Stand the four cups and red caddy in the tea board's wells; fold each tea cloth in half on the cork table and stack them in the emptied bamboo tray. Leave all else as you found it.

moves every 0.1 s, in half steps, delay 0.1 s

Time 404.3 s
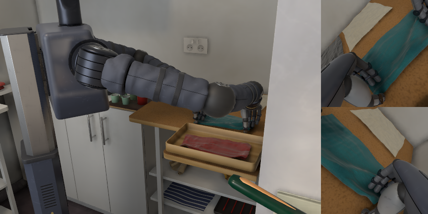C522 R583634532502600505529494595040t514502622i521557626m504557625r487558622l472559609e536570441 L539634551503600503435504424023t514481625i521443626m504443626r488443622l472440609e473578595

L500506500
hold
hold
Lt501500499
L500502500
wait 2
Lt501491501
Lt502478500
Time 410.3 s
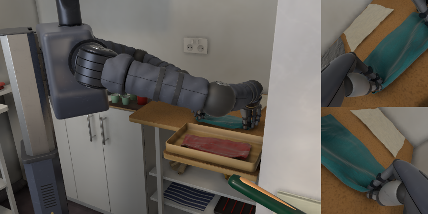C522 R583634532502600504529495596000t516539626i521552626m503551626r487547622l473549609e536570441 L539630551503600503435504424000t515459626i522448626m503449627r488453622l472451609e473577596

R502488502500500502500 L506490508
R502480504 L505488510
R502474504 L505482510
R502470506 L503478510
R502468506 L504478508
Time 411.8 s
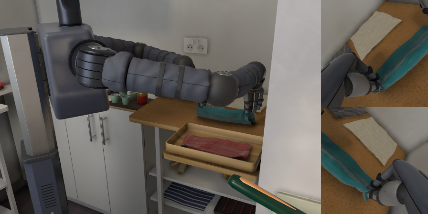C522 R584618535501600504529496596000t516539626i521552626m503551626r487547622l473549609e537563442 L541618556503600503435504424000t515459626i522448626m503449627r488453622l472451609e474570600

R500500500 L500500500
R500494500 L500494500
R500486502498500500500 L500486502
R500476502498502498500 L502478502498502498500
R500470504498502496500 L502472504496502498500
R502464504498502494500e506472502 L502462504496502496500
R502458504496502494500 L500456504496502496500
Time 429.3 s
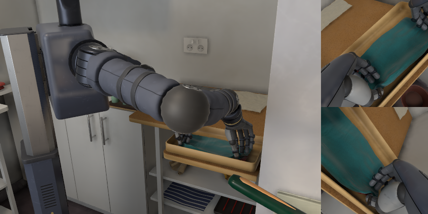C522 R559628469515597480542512590018t515530624i521564626m504563625r487563622l473565609e511554388 L516628492506597476427488433018t515470624i521436625m504437625r487437621l473435609e480588566

L498498500498500502500i500501500
hold
R500498500 L500500500
hold
hold
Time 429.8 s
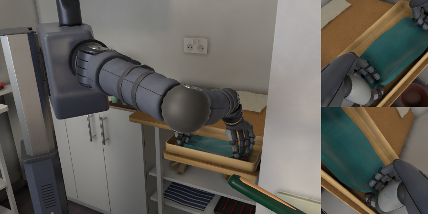C522 R559628469515597478541514590017t515530624i521563625m504563625r487563622l473565609e511554388 L516628492505597474427486433018t515470625i521437625m504437625r487437621l473435609e480588566

R500490500 L500492500
R500480502 L500480502502500498500
R500468504502500498500 L502466504e512478501
R502458508504500498500 L504456508502500496500e520460507
R507450518506500496500 L507450518504500494500e525438515
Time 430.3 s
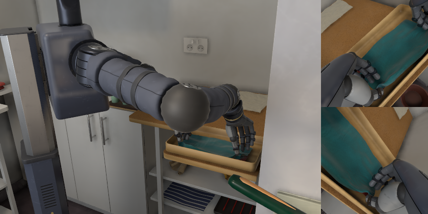C522 R560622469515597479542513590017t515530624i521563625m504563625r487563622l473565609e510553387 L516622493506597475427488433018t515470625i521437625m504437625r487437621l473435609e483584567

R513446529508500496500 L511446529506500492500e527422523
R514446537510500497500 L514446537506500492500e523414529
R516448539508500496500 L514450539506500494500e514424531
R514456535508500496500 L514456535506500494500e509434526
R513462529506500496500 L511462529504500496500e505444522
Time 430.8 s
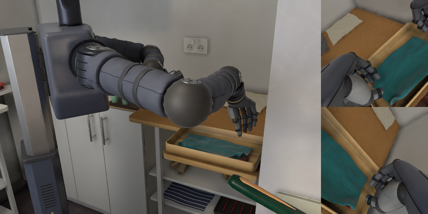C522 R563608478518597487542504591017t515530624i521563625m504563625r487563622l473565609e513551390 L520608501513597481426496433018t515470625i521437625m504437625r487437621l473435609e488563574

R509472520504500498500 L509472522504500496500e501462518
R505480514504500498500 L505480514e499480512
R502490508 L502490508
hold
hold
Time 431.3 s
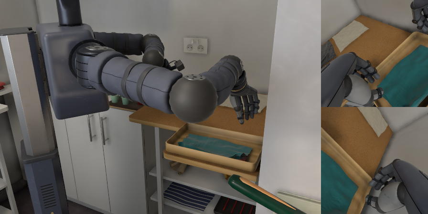C522 R565603483520598490542500591017t515530624i521563625m504563625r487563622l473565609e515551392 L521603506515597483426500433018t515470625i521437625m504437625r487437621l473435609e488558577

hold
R503500512 L503500512502500500500
R509500526502498502500 L509500526504498502500
R514500547504496506500e530496534 L514500547504498504500e492468530
R519502561504496508500 L519500563506496504500e488456543
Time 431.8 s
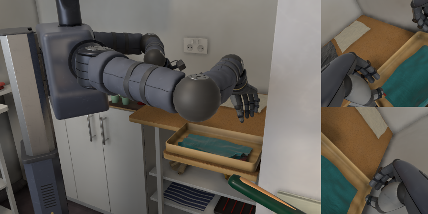C522 R566603488518598492541500591017t515530624i521563625m504563625r487563622l473565609e519551396 L523603511514598486427500432018t515470625i521437625m504437625r487437621l473435609e487555581

R524500577506494508500 L522500577508496504500
R528500586505494510500 L524500585510496506500
R530502590505494510500 L528502590510494506500
R531506592505494510500 L530506590508494506500
R532508590506494508500 L532510590508494506500e472492549
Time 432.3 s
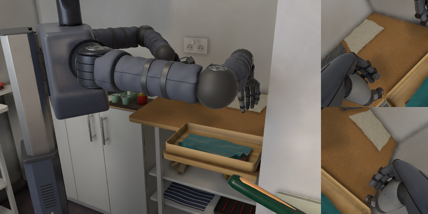C522 R574604511508600497535500593017t515530624i521563625m504563625r487563622l473565609e532552416 L530604534509599494430501429018t515470625i521437625m504437625r487437621l473435609e480551595

R532510586506494508500 L532510588506494506500e472490545
R530512576506494508500 L528510578506494504500e476494535
R525510565504496506500 L525510565504496504500e481496527
R518506547502498504500 L520506547504498502500
R512504531502498504500e506500536 L512504531
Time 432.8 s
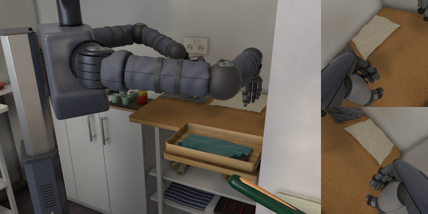C522 R580607531501600501531499595017t515530624i521563625m504563625r487563622l473565609e538556436 L537606554504600498433501426018t515470625i521437625m504437625r487437621l473435609e474549604

R507502514 L505502514502498500500
R502500504
hold
hold
L498500500
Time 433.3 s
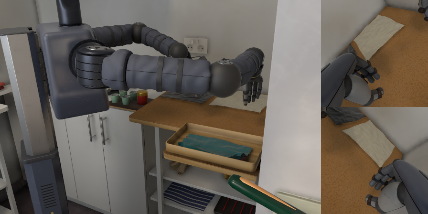C522 R581607533500600501531499595017t515530624i521563625m504563625r487563622l473565609e538555439 L537607556504600499433502425018t515470625i521437625m504437625r487437621l473435609e474549604

hold
B500500503
B501500513
B502500528
L500500504 B503500542
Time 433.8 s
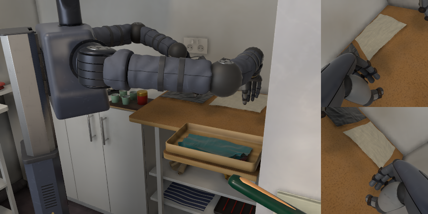C522 R580607539500600502527499596017t515530624i521563625m504563625r487563622l473565609e540555444 L535607560504600500436502423018t515470625i521437625m504437625r487437621l473435609e470549607

R498500508 B504500553
L498500506 B505500562
B506500569
B506500573
B505500574
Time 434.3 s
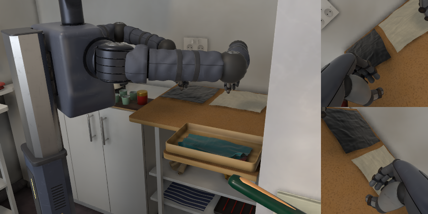C522 R567607578500600501504499600017t515530624i521563625m504563625r487563622l473565609e551555476 L518607589504600500456502410018t515470625i521437625m504437625r487437621l473435609e443549618

R498500502 B505500571
B505500566
B505500559
B504500549
R502498496 B503500536
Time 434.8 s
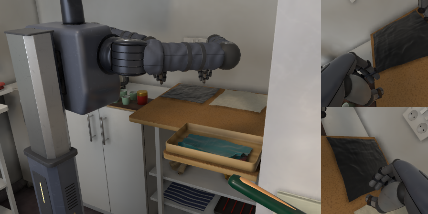C522 R545607613499600501480499598017t515530624i521563625m504563625r487563622l473565609e554555510 L495607611504600501479502402018t515470625i521437625m504437625r487437621l473435609e416549622

B502500521
R502498496 L502498496 B502500508
R504500494 B510500500
L504500498 B524500499
B539500500
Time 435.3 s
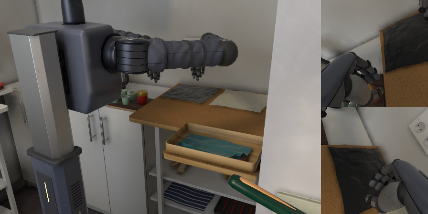C522 R543606619500600502477498597017t515530624i521563625m504563625r487563622l473565609e556555518 L493606616504600502482503402018t515470625i521437625m504437625r487437621l473435609e414549626

L505508510 B548500501
B550500501
B545500501
B534500500
B519500500
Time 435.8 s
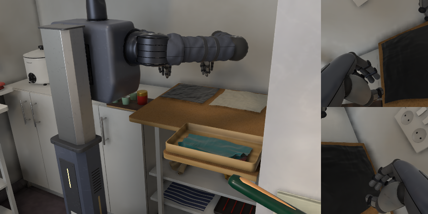C522 R558608641499600501476499597017t515530624i521563625m504563625r487563622l473565609e569556538 L508607639503600501482501402018t515470625i521437625m504437625r487437621l473435609e428549645

B506500495
B503500482
B506500463
R506502498 L506500498 B510500448
R512506501 B512499440
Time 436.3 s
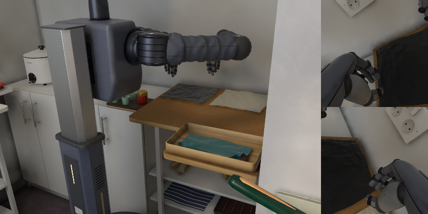C522 R569606632500600501485499599017t515530624i521563625m504563625r487563622l473565609e573555529 L519606634504600501473502404018t515470625i521437625m504437625r487437621l473435609e442549649

B512499439
B511500447
B508500461
R494498502 B504500478
R496500504
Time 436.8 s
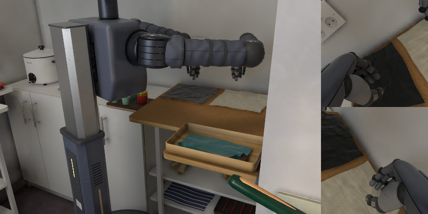C522 R590607611499600501503499600017t515530624i521563625m504563625r487563622l473565609e575556509 L541607622504600500457502410018t515470625i521437625m504437625r487437621l473435609e467549650

R496500504 L496500504
hold
hold
hold
R502500500
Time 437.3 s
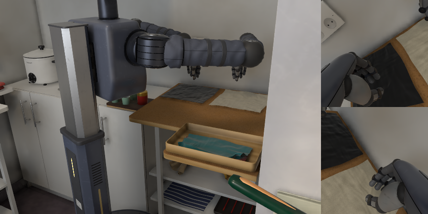C522 R590607612500600501503499600017t515530624i521563625m504563625r487563622l473565609e575556510 L541607622504600500457502410018t515470625i521437625m504437625r487437621l473435609e466549651

hold
hold
L500500500
hold
Lt499509500i500503500m500503500r500503500l500503500
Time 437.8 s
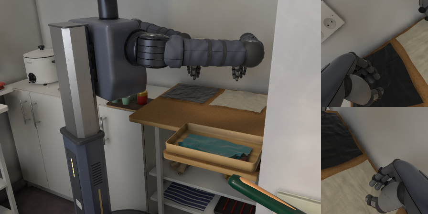C522 R590607612500600501503499600017t515530624i521563625m504563625r487563622l473565609e575556510 L541607622504600500457502410018t515470625i521437625m504437625r487437621l473435609e466549651

Lt498511500
Lt498511500i500503500m500503500l500504500
Lt498512500i500503500m500503500r500503500l500504500
Lt498511500i500503500m500503500
hold
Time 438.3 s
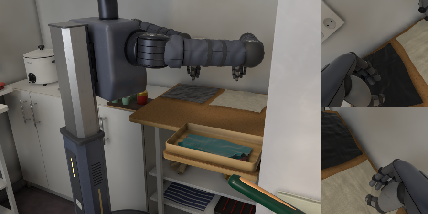C522 R590607612500600501503499600017t515530624i521563625m504563625r487563622l473565609e575556510 L541607622504600500457502410030t513487625i521442626m504442625r487442622l473440609e466549651

hold
Lt500502500
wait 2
Rt499492500i501497500m500497500r500497500l499497500
Rt498488501
Rt498488500i500497500m500497500r500496500l500497500
Rt498488500i500497500m500497500r500496500l500497500
